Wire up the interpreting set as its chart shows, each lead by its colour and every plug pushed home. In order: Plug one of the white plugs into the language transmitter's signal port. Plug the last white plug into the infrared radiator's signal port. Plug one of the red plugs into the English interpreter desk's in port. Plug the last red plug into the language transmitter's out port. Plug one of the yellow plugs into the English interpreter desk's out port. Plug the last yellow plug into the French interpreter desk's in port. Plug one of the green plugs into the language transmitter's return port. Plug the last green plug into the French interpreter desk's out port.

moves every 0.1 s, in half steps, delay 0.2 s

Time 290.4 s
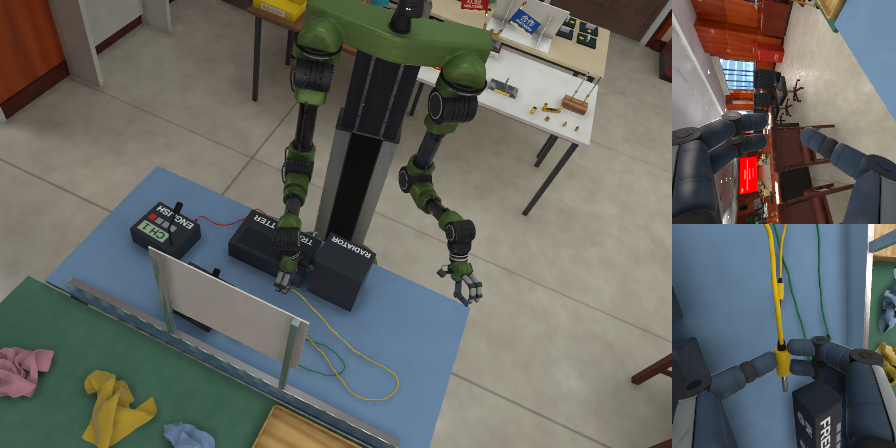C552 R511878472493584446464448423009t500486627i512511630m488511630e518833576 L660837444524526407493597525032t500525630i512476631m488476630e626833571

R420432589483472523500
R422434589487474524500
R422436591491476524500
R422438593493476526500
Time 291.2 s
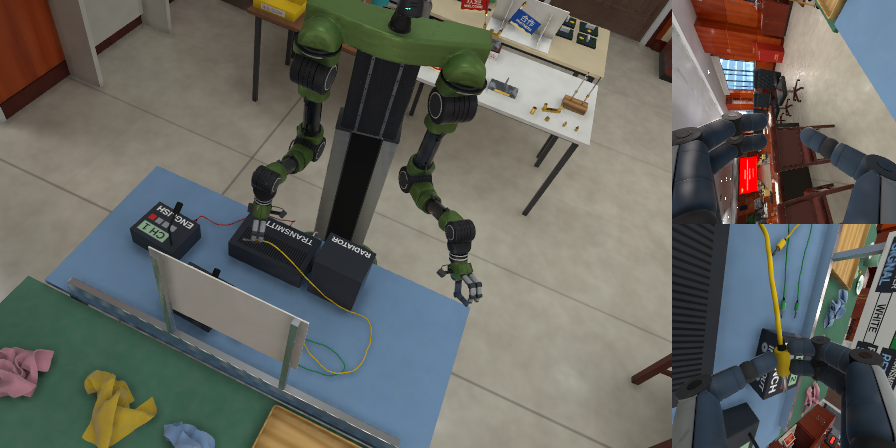C552 R483854502494571430506431428008t500486627i512511630m488511630e529831599 L660837444525526407493597525032t500525630i512476631m488476630e626833570

R412470599517476525500
R408480596521476525500
R404492596525476521500
R404502594527476519500
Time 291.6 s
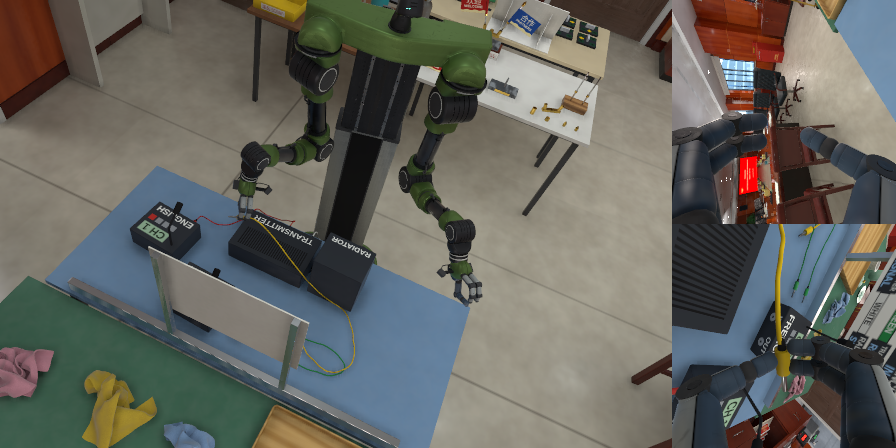C552 R468847520493575434528438426008t500486627i512511630m488511630e534831596 L660837444525526407493597525032t500525630i512476631m488476630e626833570

R402514594529476515500
R404526592531476513500
R404538590532476511500
R408550586532474509500
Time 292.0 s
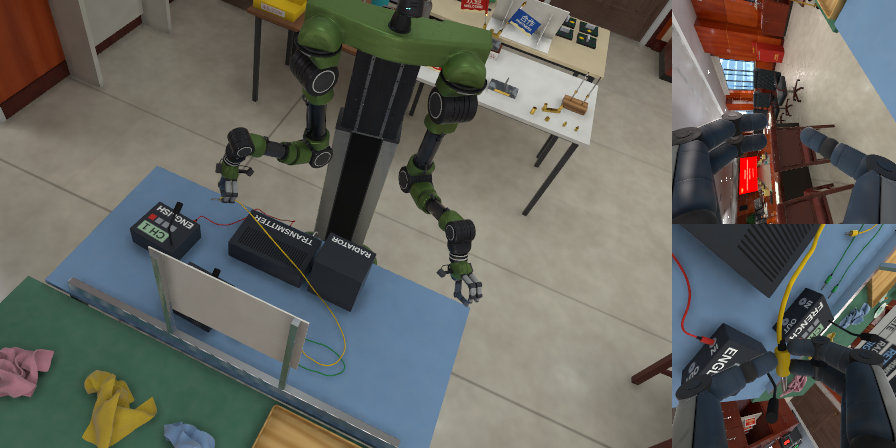C552 R452848536494584446545454424008t500486627i512512630m488511630e530832589 L660837444525526407493597525032t500525630i512476631m488476630e626833570

R411562582532474509500
R415574575532472507500
R417584569530474507500
R423592563530474507500
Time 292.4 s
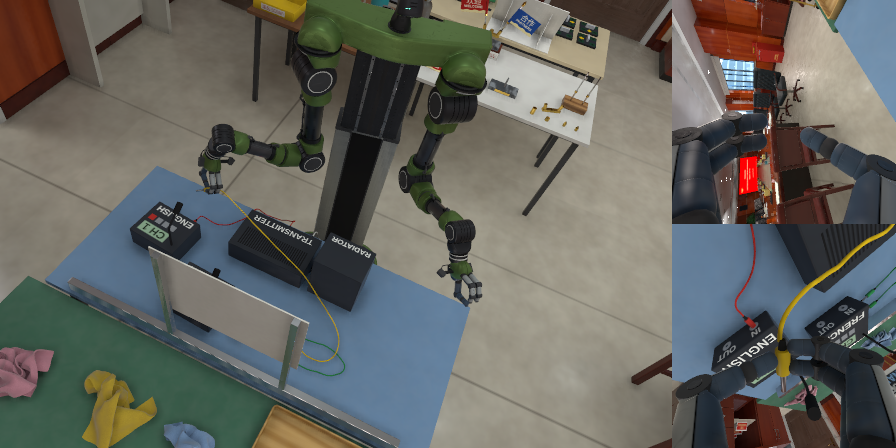C552 R436857552496592462560471425008t500486627i512512630m488511630e524833585 L660837444524526407493597525032t500525630i512476631m488476630e626833570

R428600557528472507500
R434606551528472507500
R438612544526472507500
R447614536524472507500
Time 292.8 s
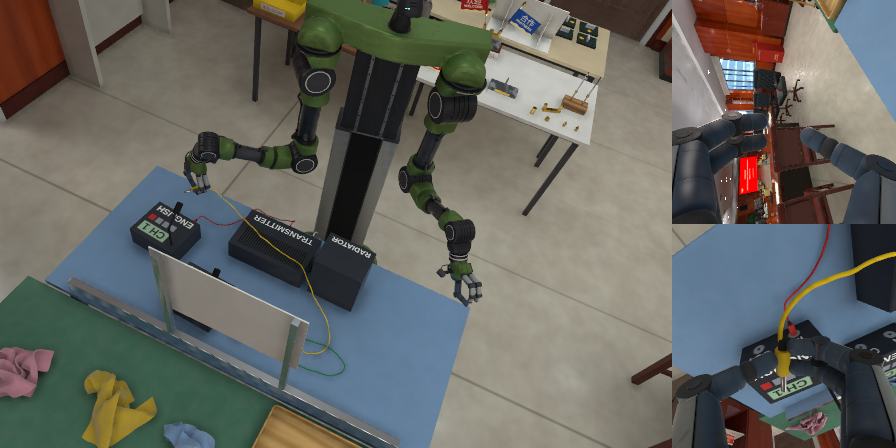C552 R423874563499597478572486433008t500486627i512512630m488511630e518833583 L659837444525526407493597525032t500525630i512476631m488476630e626833570

R455608524520476507500
R465596513516480505500
R476574501510488504500
R486550493506492502500
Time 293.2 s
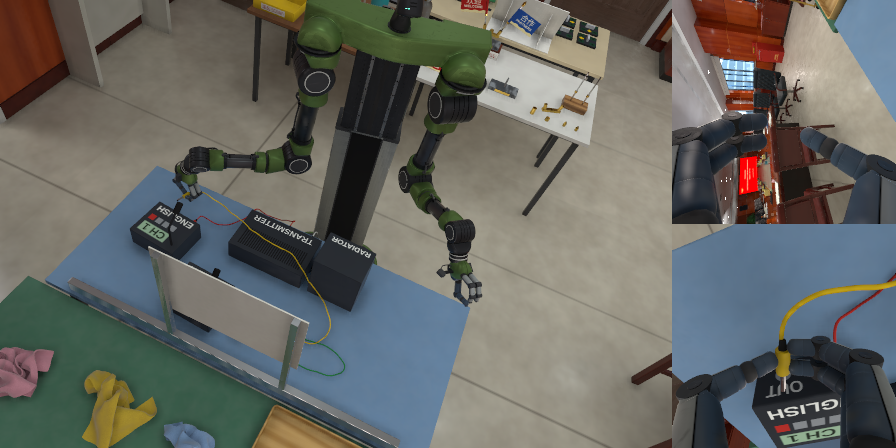C552 R414893569498600491583496444008t500486627i512512630m488511630e513833582 L659837444525526407493597525032t500525630i512476631m488476630e626833570

R494526494
Rt500505498i500494497m500495497
R500502500500500502500
hold
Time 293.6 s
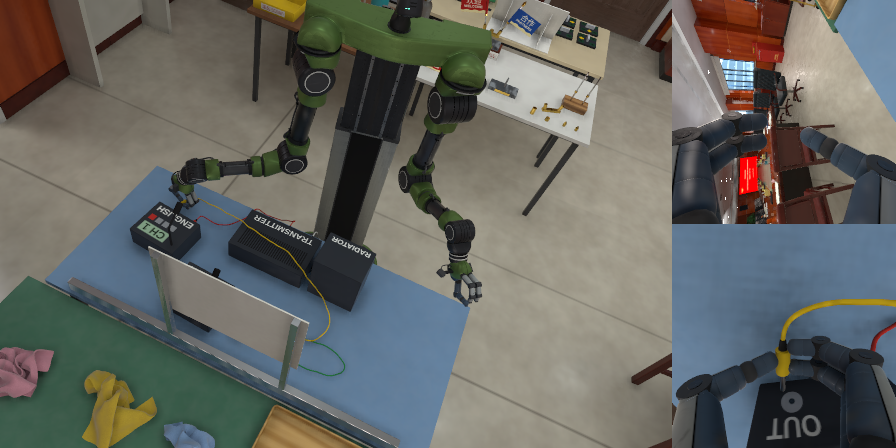C552 R411902568498600495585499448008t500486627i512512630m488511630e511833581 L659837444525526407493597525032t500525630i512476631m488476630e626833570

Ri500493497
hold
R500498500500498500500
R498498496500492500500
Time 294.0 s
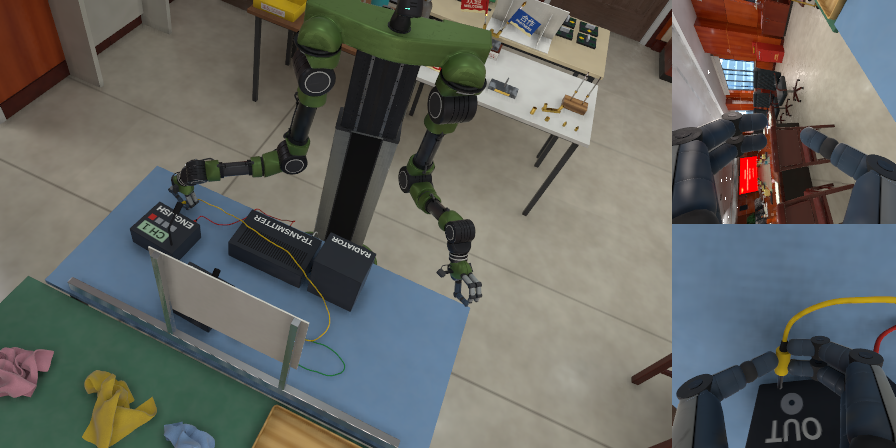C552 R411902568497600495585500448008t500486627i512511630m488510630e511833581 L659837444525526407493597525032t500525630i512476631m488476630e626833570

R496498490500486502500
R495498486498480502500
R493500482498478502500
R491498482500482502500
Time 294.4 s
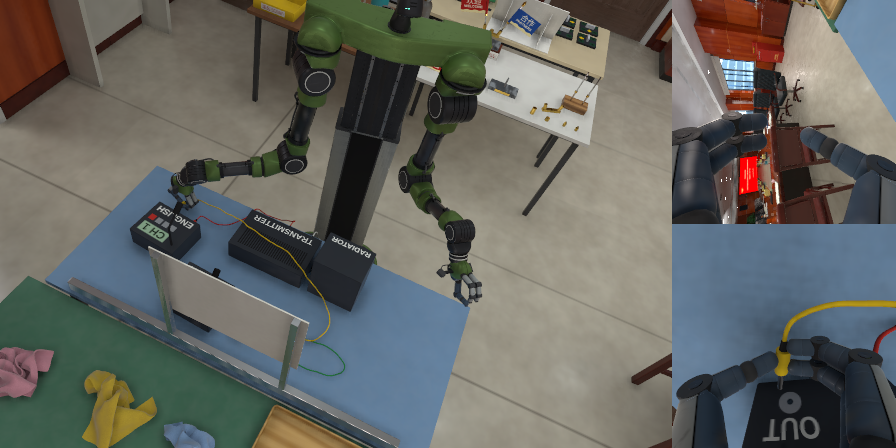C552 R411902567497600495588500452007t500486627i512511630m488510630e511833581 L659837444525526407493597525032t500525630i512476631m488476630e626833570

R491500484
R493500486500496500500
R493500486
R491498482
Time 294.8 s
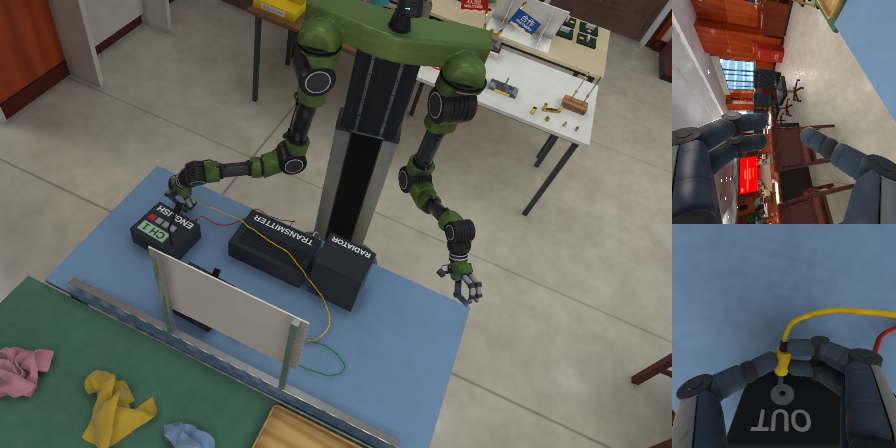C552 R409902564497600495592501461007t500486627i512511630m488510630e509833581 L659837444525526407493597525032t500525630i512476631m488476630e626833570

R487496477t500506497i500493496m500496498
R483496473t500507497i500492496m500495498
R481498473t500508496i500490494m500494497
R485498477i500489494
